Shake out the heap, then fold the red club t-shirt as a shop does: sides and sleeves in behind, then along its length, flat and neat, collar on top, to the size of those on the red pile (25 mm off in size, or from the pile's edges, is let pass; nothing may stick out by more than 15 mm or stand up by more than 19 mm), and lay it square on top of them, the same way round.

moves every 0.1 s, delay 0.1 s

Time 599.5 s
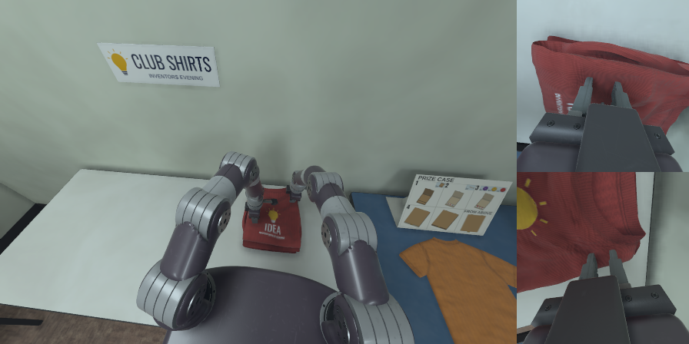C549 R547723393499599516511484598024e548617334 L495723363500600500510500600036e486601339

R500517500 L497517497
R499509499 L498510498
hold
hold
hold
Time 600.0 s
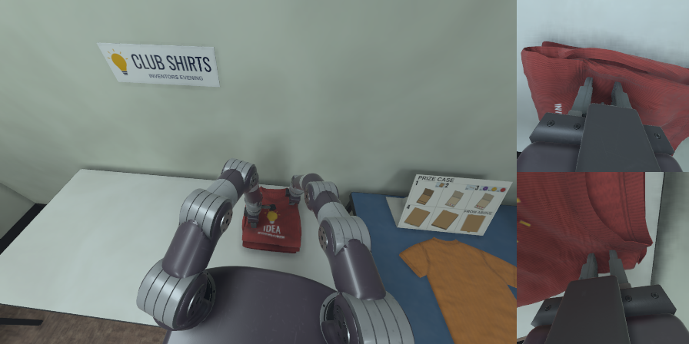C549 R547729394499599517510484598024e548623334 L494729362500600500510500600036e486606340

hold
hold
hold
hold
hold
R500500499
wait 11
R500492499 L500492499
R500484499 L500485499
R499478500 L499479498
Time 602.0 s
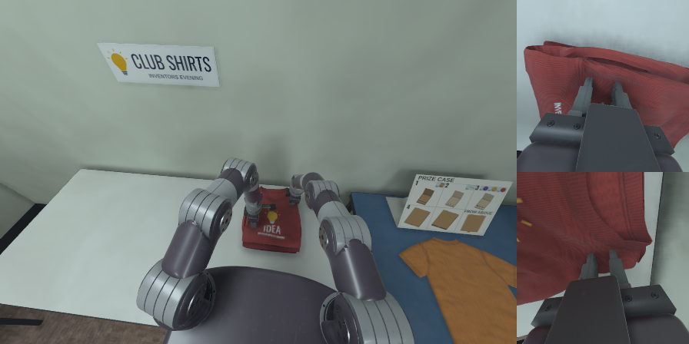C549 R547726393499599517510483598024e548619334 L494726362500600500510500600036e486603339

R499476501500500499492 L499475496500501500490
R498476504504500500494 L500476491500501500490
R496479509509500500496 L500479486500500500488
R493487514510500500500 L500486479
R491496518509500501500 L499496473
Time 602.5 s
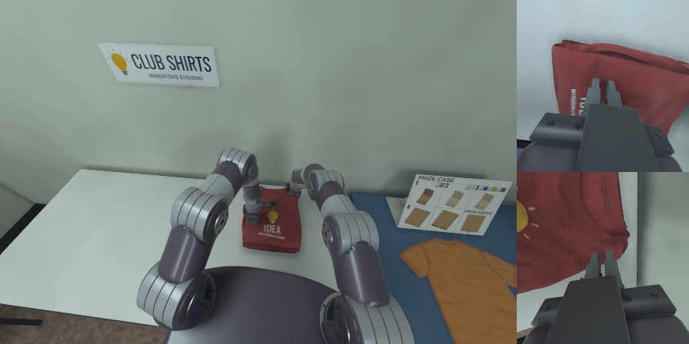C549 R545715398499596527510473596012e547609334 L494715356500600500510500599014e486591336

R493508518506500501500 L499509472
R495518516 L499519476
R497522511 L498522482
R498523506 L498523488
R499520502 L498520493
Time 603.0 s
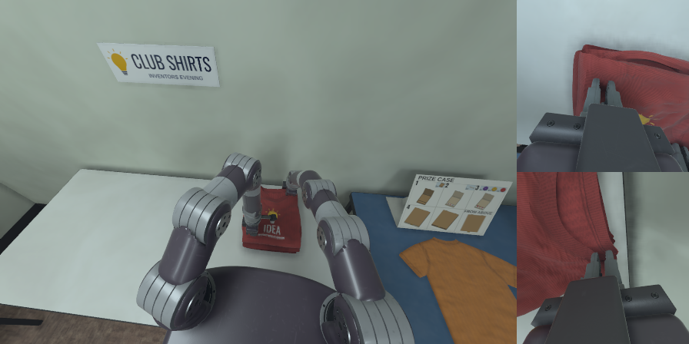C549 R542724405499595531510469594012e545625334 L494725345500600500510500599014e489598335

R500515500 L498516495
R500508499 L499509497
R500503499
hold
hold
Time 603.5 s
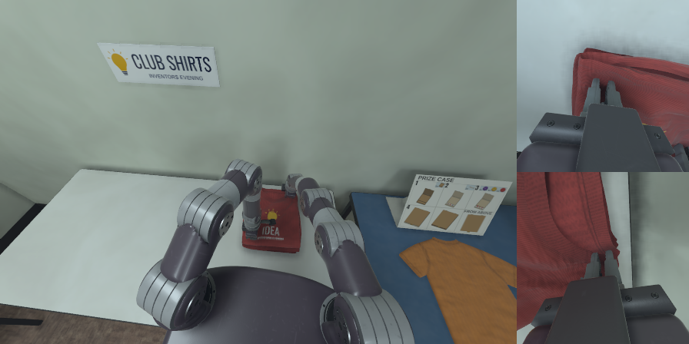C549 R542729406499595532511469594012e546631333 L493729344500600500510500599014e489602336

R500500498
hold
Le499502497
hold
R500496499 L500493499
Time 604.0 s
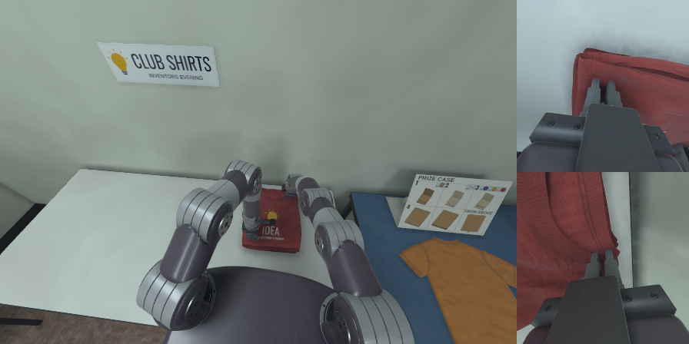C549 R542728406499595532511469594012e546630333 L493728344500600500510500599014e489602335

R500492499 L500484499
R501484498 L501479499
R502475497500500500512 L502476499
R504467496499500500500 L504479499
R505462494498500500531 L505485499
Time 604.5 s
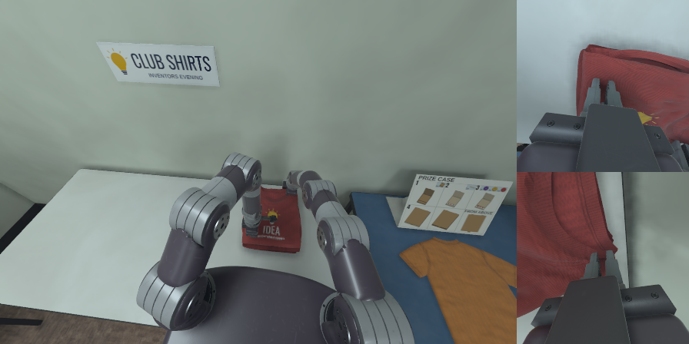C549 R543718405499595532511469594024e546617334 L494718344500600500510500599014e489592333

R506460494496500500500 L506489500
R507461493494500500525 L507493500
R507460493493500500500 L508495500
R508460492492500499520 L509495500
R511464489492500499500 L512496500
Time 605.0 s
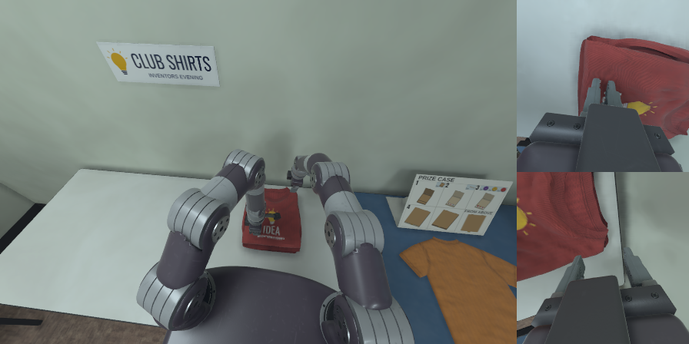C549 R547697402499598522510478597090e548598334 L498714344500600500510500599014e491589331

R516469486493500499500 L516498500
R521482481495500499500 L522505499
R525498478 L526513499
R519503483 L519520498
R509502491 L508525495
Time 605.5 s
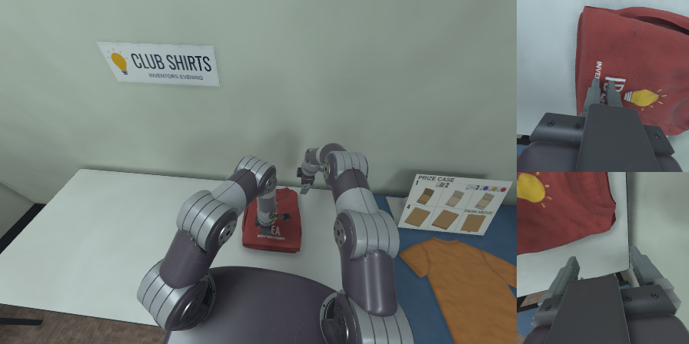C549 R557690393500599515510485598090e553588331 L509720345499600500510500599014e499595329

L501525494
R499499499 L499520494
L498512495
hold
hold
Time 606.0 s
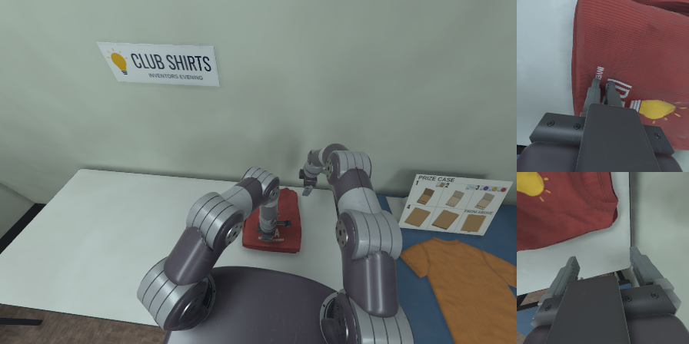C549 R558690392500599515510485598090e554588331 L510728342500600500510500599014e501603329

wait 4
L500500499
hold
R500499498 L499499499
R500499495497500500500 L499492500
R499498491493500500500 L500484501
R499498487491500500500 L500477505
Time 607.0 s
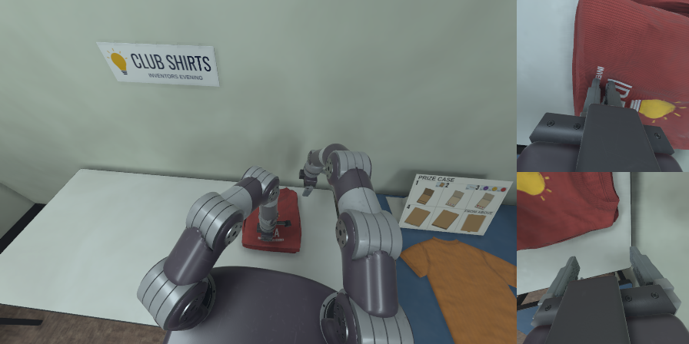C549 R558690391500599511510489599090e554588331 L510726343500600500510500599014e500600329

R500499484491500500500 L499475510501500500503
R500499482494500499500 L499478520504500498500
R500499481497500499500 L499484530507500496500
R500498484 L498489537510500494500
R500499488 L498493540511500494503
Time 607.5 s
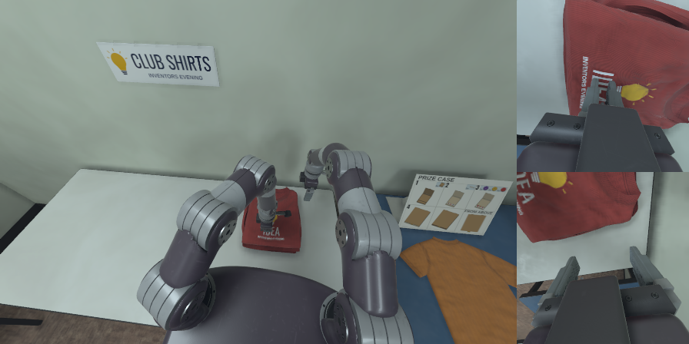C549 R558690382501600500510500599090e554585330 L509716354504600508510492599017e495592331

R500499490 L498495540510500495500
R500498492 L498496540509500497500
R500499492 L498498539507500498500
R500499493e500499500 L497500538504499499500e493511514
R499499494e500498500 L497501538502499500500e494514515
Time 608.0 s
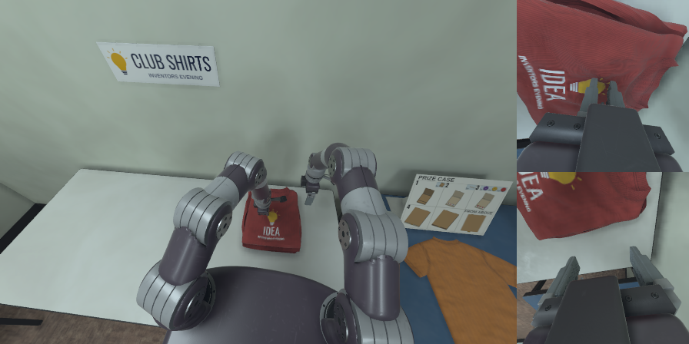C549 R559690378501600500510500599090e554582328 L508714376511597523509476597020e489596337

R499499495 L498502537
R500499495 L498503537501500501500
R500499496 L499504536
R500499496 L498507535
R499499495 L498512532501500501500
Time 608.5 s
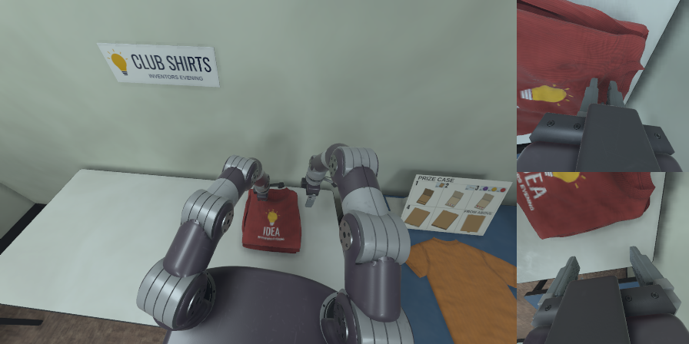C549 R559690376501600500510500599090e554582328 L507717397509597524509475597020e486609342

R499499496 L497518523
R500499497 L497522514
R500499497 L498522506
L498518502
L499511499
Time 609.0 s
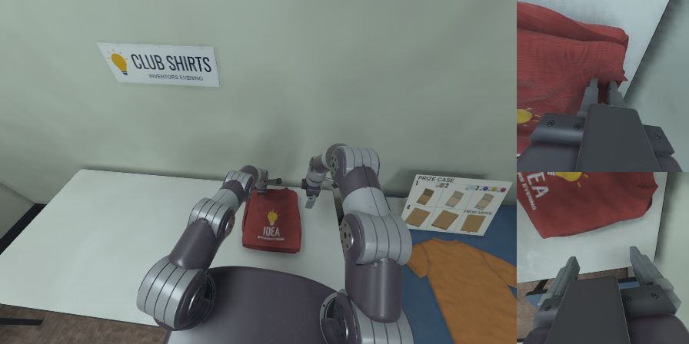C549 R559691374501600500510500599090e555581327 L506728406508597524509475596020e484627342

hold
hold
hold
hold
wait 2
R501498499502500500500 L499491498500500500511
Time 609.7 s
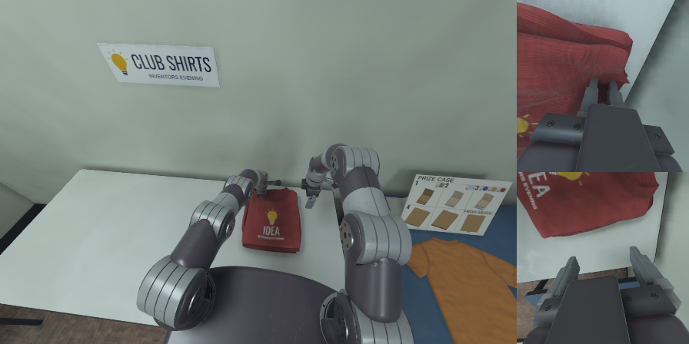C549 R559690374501600500510500599090e554581328 L506729407509597525509475596020e483628342

R502498499504500500500 L500481497499500501525
R503498498504500500500 L501474496498500501500
R503497496504500500500 L501470494498500501516
R504496496504500500500 L502464492497500501500
R504496495503500500500 L504460490497500501513
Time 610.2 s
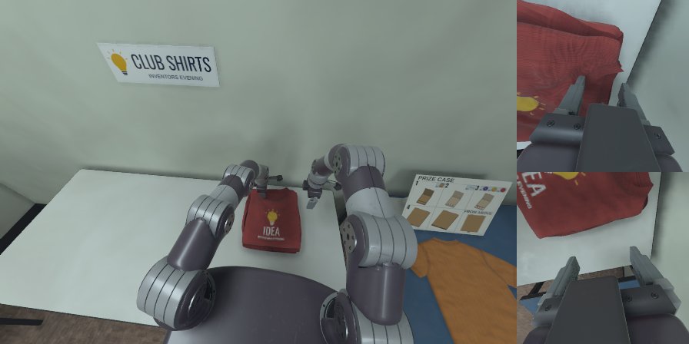C549 R560690373501600507510493599090e556578325 L506715405507597522509478597061e485612343

R504496495 L507460486497501500500
R504496494 L509463481497501500509
R503496494 L512465478497500501500
R502496493 L514468475497500501506
R502496494499500500500 L514472475497500500500
